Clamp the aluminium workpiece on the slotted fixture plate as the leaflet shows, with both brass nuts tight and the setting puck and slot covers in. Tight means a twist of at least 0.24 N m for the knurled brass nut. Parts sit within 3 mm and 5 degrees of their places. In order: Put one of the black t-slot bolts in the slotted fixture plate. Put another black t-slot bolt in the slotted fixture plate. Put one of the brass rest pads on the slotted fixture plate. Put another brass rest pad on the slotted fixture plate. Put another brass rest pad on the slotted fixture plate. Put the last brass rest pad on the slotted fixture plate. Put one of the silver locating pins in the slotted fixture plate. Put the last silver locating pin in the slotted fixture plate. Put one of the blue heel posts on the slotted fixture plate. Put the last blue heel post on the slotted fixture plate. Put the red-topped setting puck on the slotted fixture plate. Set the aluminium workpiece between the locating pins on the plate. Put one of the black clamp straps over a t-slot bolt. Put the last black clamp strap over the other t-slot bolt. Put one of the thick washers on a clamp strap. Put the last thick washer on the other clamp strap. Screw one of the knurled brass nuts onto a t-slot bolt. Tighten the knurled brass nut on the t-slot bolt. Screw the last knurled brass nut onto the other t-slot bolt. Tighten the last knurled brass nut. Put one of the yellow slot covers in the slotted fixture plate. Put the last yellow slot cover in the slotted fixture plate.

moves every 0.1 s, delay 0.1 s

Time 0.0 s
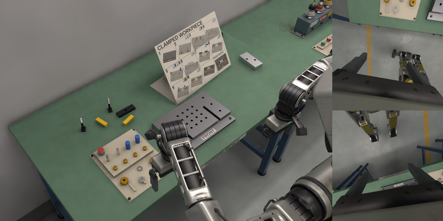C547 R595732433500600500418500443110e648687481 L507723387500600500582500557110e533681322

hold
B504500495
B514500484
B528499468
R499501503 L499501504 B541498453
B551497442
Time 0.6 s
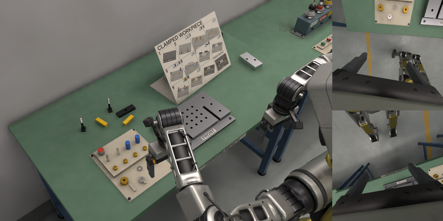C547 R595732442500600501414500449110e650687485 L503723403500600501586500552110e527681332

B557497436
L500500501 B560497433
B558497433
B553497438
B546497447
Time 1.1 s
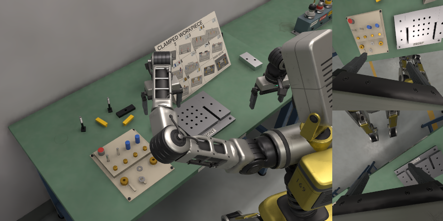C547 R597732480500600500404500471110e661687507 L499723465500600500596500529110e505681388

B535498459
B522499474
L500499497 B509500490
L499499496
L499500497
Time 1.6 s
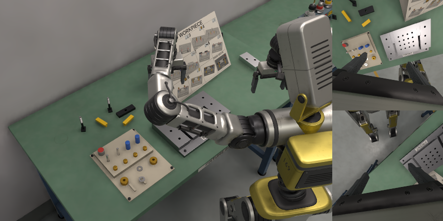C547 R602732496500600500402500482110e669688518 L502723492500600500598500518110e499681421

hold
hold
hold
hold
B500500501
B503500507
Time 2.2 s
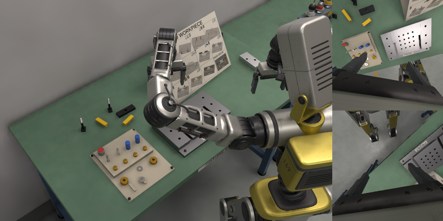C547 R601732495500600500402500482110e669687517 L502723490500600500598500518110e499681420

B508500518
B514500532
L499501500 B520501545
R499500500 B524501555
B528502563
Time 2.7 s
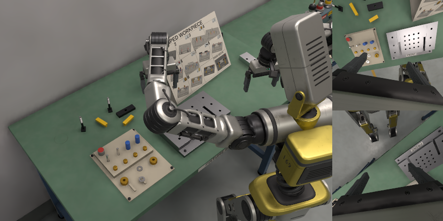C547 R592732499500600500404500471110e659687527 L494723483500600500596500529110e498681414

B530502569
L499500500 B532502572
L499500499 B532502573
B531502572
B529502568
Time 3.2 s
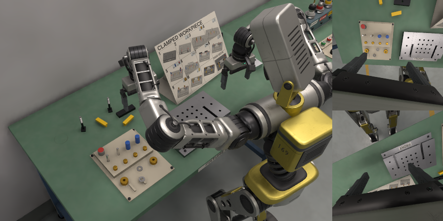C547 R566732506500600500417500444110e619687553 L476723461500600500583500556110e502682395

B527502562
B523501553
B518501542
L501499501 B513501530
B507500518
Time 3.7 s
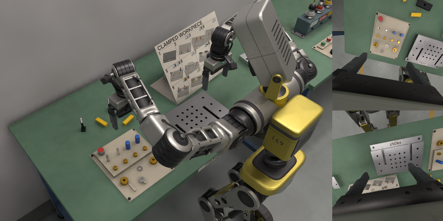C547 R549732506500600500429500429110e592687562 L469723446500600500571500571110e507681385

hold
L501500501
R501500500
hold
hold
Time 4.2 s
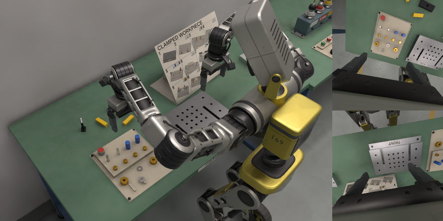C547 R548732506500600500430500429110e591687563 L469723445500600500570500571110e507681385

hold
hold
L498501497
L493504491501498500500
L489507485502497501500
L485512480503497501500
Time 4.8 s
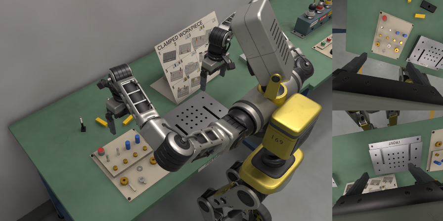C547 R548732506500600500430500429110e591688563 L467724442500600501569499573110e507683384

L483517478503497500500
L482523477502497499500
L482528480502497499500e492539490
L483533487502499499500e489545494
L484536495501502498500e487542501
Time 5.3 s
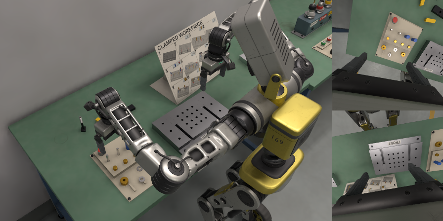C547 R548732506500600500430500429110e591688563 L458736431500600507565495576110e505699377

L486536503499504499500e483539508
L487534511498505499500e483539514
L489529518498507500500e482534519
L491524522497508501500e483527521
L492517524497507502500e484519523
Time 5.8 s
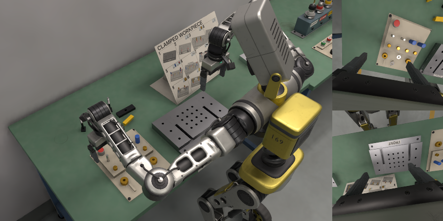C547 R548732506500600500430500429110e591687563 L451754436503600505572494569110e496721382

L493511523497507502500e487514521
L496508518498506502500
L497504512499504502500
L499502507499502501500
hold
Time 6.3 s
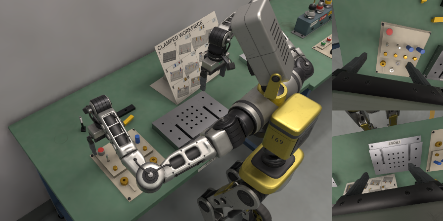C547 R548732506500600500430500429110e591687563 L448759446500600500579500562110e490728392

L500500500
hold
hold
R505503507500507500500 L495500507501500501494
R510507516500515500495 L488501515503500502479
R517512528500524500500 L480501526505500504500
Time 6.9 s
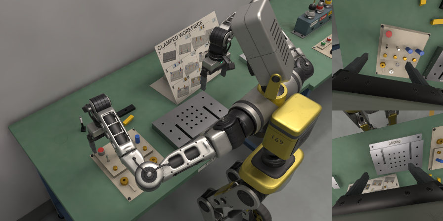C547 R550733508500600500425500434110e592688564 L446759448499600501579500561091e489729394

R523515537500532500493 L473501535507500506485
R526517541500536500500 L469502540508500507500
R526517542500537500497 L468502541508500507484
R526517542500537499500e550510516 L468502541509500507500e492500532
R527517542500537499497e551510512 L468501541509500507485
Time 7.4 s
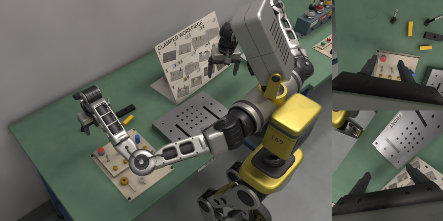C547 R562742529500600500400500492099e613692576 L430760468489598515579500561058e483734410

R527517542500538500500 L467501540509500507500
R526517542501538500497 L467502541508500507485
R526518542500537499500 L468506540508500507500
R526517542500537499496 L471510537508500507500
R526517541501537500500 L480515525506499505500
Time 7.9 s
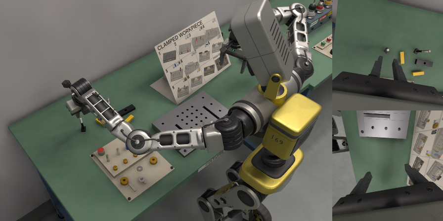C547 R577752552500600499420501560088e641701581 L413762489478593530579499561028e480733430

R526517541501537500497 L489518512503499503500
R526517542500537500500 L495514504
R526517542500537500497 L499507501500500501497
R527518542501537499500
R526518542501537499496
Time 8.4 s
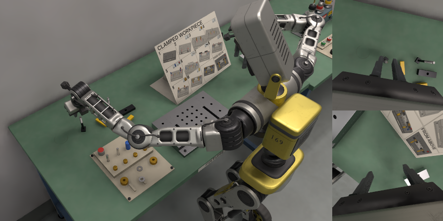C547 R591761576500600499480501598083e662711576 L409769495474591533579500562025e481734437

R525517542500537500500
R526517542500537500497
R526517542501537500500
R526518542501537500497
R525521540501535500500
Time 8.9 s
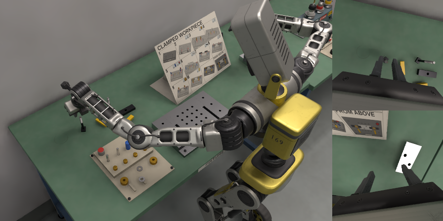C547 R606771599500600500550501587072e672717571 L409769495474591533579500562025e481734436

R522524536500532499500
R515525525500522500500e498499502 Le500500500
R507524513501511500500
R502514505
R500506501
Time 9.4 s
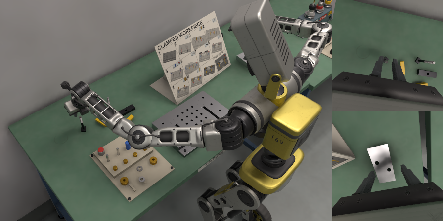C547 R615784613500600499581500558073e672718571 L409769495474591533579500562025e481734436

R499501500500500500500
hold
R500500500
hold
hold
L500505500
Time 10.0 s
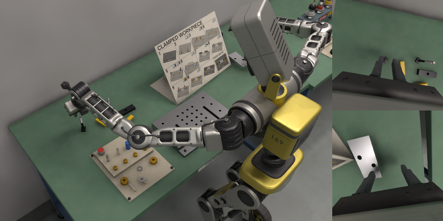C547 R615785613500600500581500558073e672718571 L409769495474591533579500562025e481734436

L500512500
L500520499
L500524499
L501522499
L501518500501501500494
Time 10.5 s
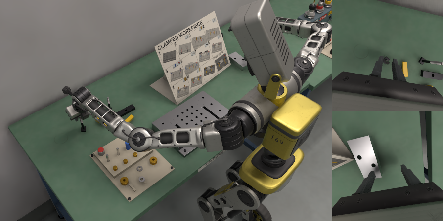C547 R615785613500600500581500558073e672718571 L409776494474591533579500562025e482738436

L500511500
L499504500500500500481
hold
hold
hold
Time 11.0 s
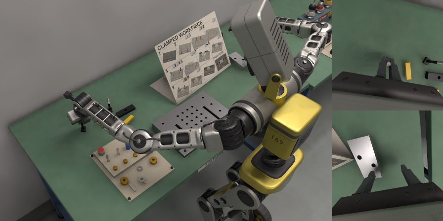C547 R615785613500600500581500558073e672718571 L409782494474591534579500561009e482740436

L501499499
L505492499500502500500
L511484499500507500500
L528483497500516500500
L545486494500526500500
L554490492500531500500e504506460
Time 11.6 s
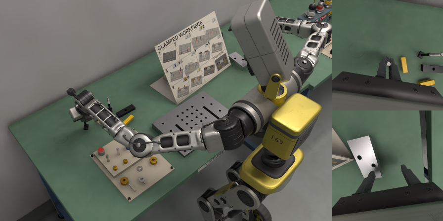C547 R615785613500600500581500558073e672718571 L415776494478591536586500551009e482741429

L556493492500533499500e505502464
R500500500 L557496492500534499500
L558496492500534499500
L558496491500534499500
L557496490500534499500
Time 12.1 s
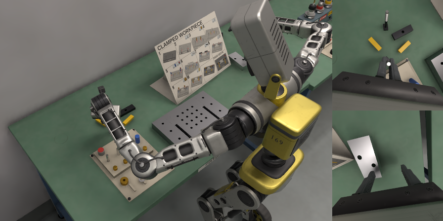C547 R614785613500600500581500558073e672718571 L446773489503591542600501492009e485743411

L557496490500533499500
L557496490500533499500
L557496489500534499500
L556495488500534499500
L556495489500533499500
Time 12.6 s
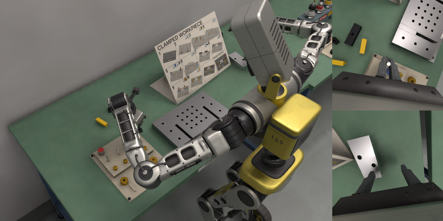C547 R615785613500600500581500558073e672718571 L477771484527591532575500434009e488742403

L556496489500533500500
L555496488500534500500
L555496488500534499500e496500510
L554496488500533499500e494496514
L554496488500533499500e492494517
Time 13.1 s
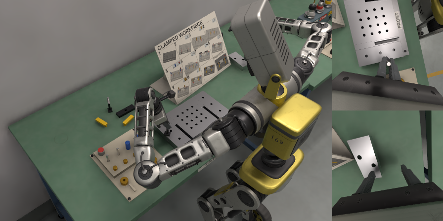C547 R615785613500600500581500558073e672718571 L508768477540591509522500402009e487743405

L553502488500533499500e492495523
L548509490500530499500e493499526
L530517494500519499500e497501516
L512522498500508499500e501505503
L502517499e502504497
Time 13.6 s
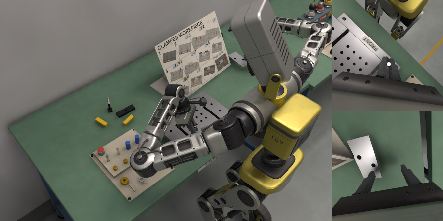C547 R615785613500600500581500558073e672718571 L533772472540591487469500405009e484742415

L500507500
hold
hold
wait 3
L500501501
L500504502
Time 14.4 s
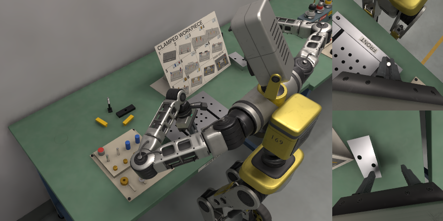C547 R615785613500600500581500558073e672718571 L533776472540590486467500406009e485743414

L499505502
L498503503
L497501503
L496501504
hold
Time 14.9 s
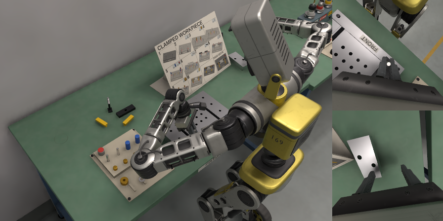C547 R615785613500600500581500558073e672718571 L532778473540590486467500406009e485744415

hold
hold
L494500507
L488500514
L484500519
